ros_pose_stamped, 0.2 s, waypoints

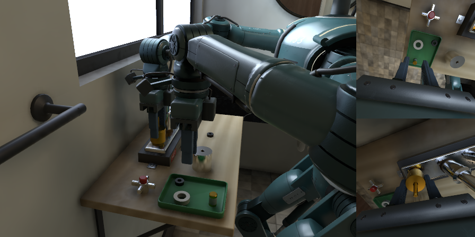R 444 144 86, -2 0 -100, -7 -100 0, 41. L 320 314 129, -1 0 -100, 1 -100 0, 30. Base. Camera 229 762 392, 23 -89 -38, -97 -26 1
right_pose: {position: {x: 0.4438, y: 0.1441, z: 0.0863}, orientation: {x: 0.999, y: -0.035, z: -0.008, w: 0.001}}
right_gripper: {position: 0.0409}
left_pose: {position: {x: 0.3204, y: 0.3138, z: 0.1295}, orientation: {x: -1.000, y: -0.003, z: 0.003, w: 0.000}}
left_gripper: {position: 0.0304}
base: {forward: 0.0000, left: 0.0000, turn_left: 0.000}

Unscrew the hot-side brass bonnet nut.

right_pose: {position: {x: 0.4467, y: 0.1432, z: 0.0853}, orientation: {x: 0.979, y: 0.204, z: -0.004, w: -0.002}}
right_gripper: {position: 0.0325}
left_pose: {position: {x: 0.3208, y: 0.3138, z: 0.1290}, orientation: {x: -1.000, y: -0.003, z: 0.003, w: 0.000}}
base: {forward: 0.0002, left: 0.0001, turn_left: 0.000}
